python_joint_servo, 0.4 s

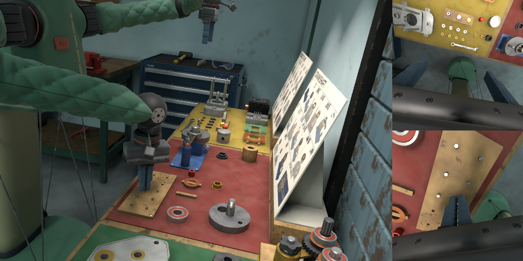R joints 99 72 -117 122 -98 73 -74, 609 -399 23, 0 0 -100, -81 -58 0, 4. L joints 108 54 -87 119 -73 100 -113, 634 224 363, 0 0 -100, 0 -100 0, 110. Torso joints 685. Base. Camera 847 -1135 475, -15 93 -35, 97 20 11
right.servo_j([1.733, 1.249, -2.043, 2.133, -1.707, 1.269, -1.296])
right.gripper.move(0.004)
left.servo_j([1.880, 0.949, -1.517, 2.083, -1.267, 1.744, -1.976])
left.gripper.move(0.110)
torso.move(0.685)
base.move(0.000, 0.000, 0.000)

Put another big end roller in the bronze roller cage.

right.servo_j([1.755, 1.253, -2.019, 2.147, -1.679, 1.306, -1.294])
right.gripper.move(0.000)
